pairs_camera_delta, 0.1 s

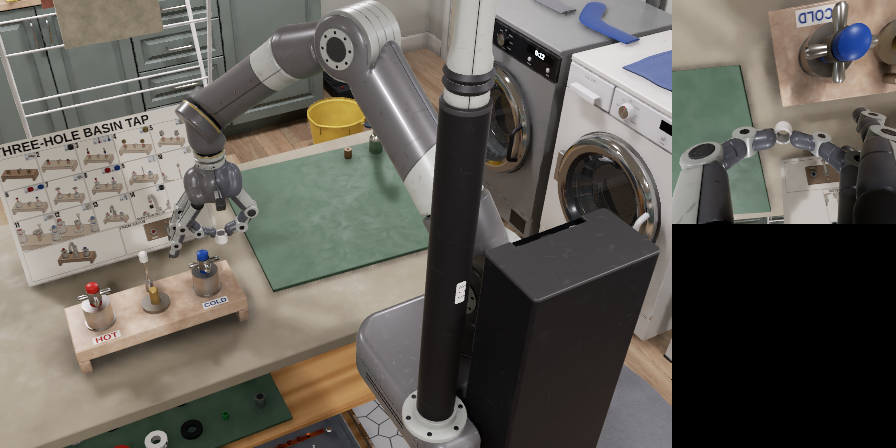R -238 19 1520, 1 79 61, -97 16 -18, 16, tips 0 -22 159, 30 98 175, 0 18 160, -30 95 176. Base. Camera 1054, -2 -79 -61

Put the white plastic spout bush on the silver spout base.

position x=-13 y=-27 z=-40 rotation rx=-0.3 ry=-4.5 rz=-4.0 grip=-15 thumb thumb_x=+0 thumb_y=+12 thumb_z=-6 index index_x=+0 index_y=-2 index_z=+1 middle middle_x=+0 middle_y=-17 middle_z=-9 ring ring_x=+0 ring_y=-1 ring_z=+0 | base forward=+0 left=+0 turn_left=+0.0
